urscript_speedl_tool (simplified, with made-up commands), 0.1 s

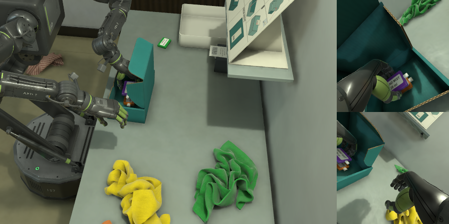R -148 1069 928, 16 99 4, 97 -17 19, 42, tips 15 18 124, 21 75 125, 4 75 125, -12 76 122, -28 77 109. L -107 1153 1182, -1 100 0, -99 -1 13, 47, tips 16 -12 124, 21 -74 125, 4 -74 126, -12 -74 122, -28 -69 109. Base. Camera 2028, 3 74 68, 100 -4 0

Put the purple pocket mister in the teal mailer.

right: speedl(in_tool([0.002, -0.004, -0.003, 0.00, 0.00, 0.00]), a=5)
right: rq_move(146)
right: set_thumb([0.000, 0.000, 0.000])
right: set_index([0.000, 0.000, 0.000])
right: set_middle([0.000, 0.000, 0.000])
right: set_ring([0.000, 0.000, 0.000])
right: set_little([0.000, 0.000, 0.000])
left: speedl(in_tool([-0.004, 0.006, 0.120, 0.00, 0.00, 0.00]), a=5)
left: rq_move(170)
left: set_thumb([0.000, 0.000, 0.000])
left: set_index([0.000, 0.000, 0.000])
left: set_middle([0.000, 0.000, 0.000])
left: set_ring([0.000, 0.000, 0.000])
left: set_little([0.000, 0.000, 0.000])
set_base([0.000, 0.000, 0.00])
